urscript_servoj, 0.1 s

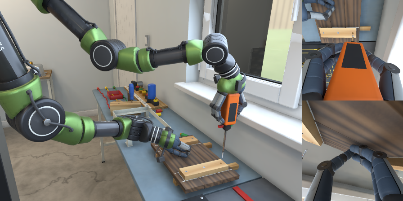R joints -39 9 62 -84 -56 -35, 603 32 58, 73 21 -65, -56 74 -38, 0, tips 0 -6 144, 12 3 144, -12 5 146. L joints -27 42 59 -22 -67 -145, 707 -58 235, 0 1 -100, 100 9 0, 35, tips 0 27 144, 12 -26 146, -12 -26 146. Torso joints 702. Base. Camera 344 -666 511, 16 94 -31, 99 -17 0
servoj([-0.6821, 0.1628, 1.0897, -1.4719, -0.9700, -0.6120]) # right
rq_move(255) # right
set_thumb([0.000, -0.006, 0.144]) # right
set_index([0.012, 0.003, 0.144]) # right
set_middle([-0.012, 0.005, 0.146]) # right
servoj([-0.4756, 0.7390, 1.0225, -0.3850, -1.1737, -2.5386]) # left
rq_move(184) # left
set_thumb([0.000, 0.027, 0.144]) # left
set_index([0.012, -0.026, 0.146]) # left
set_middle([-0.012, -0.026, 0.146]) # left
set_torso([0.702])
set_base([0.000, 0.000, 0.0000])

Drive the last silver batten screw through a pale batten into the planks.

servoj([-0.6808, 0.1638, 1.0812, -1.4751, -0.9683, -0.6065]) # right
set_thumb([0.000, -0.005, 0.144]) # right
set_index([0.012, 0.007, 0.146]) # right
set_middle([-0.012, 0.004, 0.146]) # right
servoj([-0.4748, 0.7340, 1.0193, -0.3822, -1.1588, -2.5350]) # left
rq_move(214) # left
set_thumb([0.000, -0.008, 0.128]) # left
set_index([0.012, 0.003, 0.136]) # left
set_middle([-0.012, 0.002, 0.136]) # left
set_base([0.000, 0.000, -0.0003])
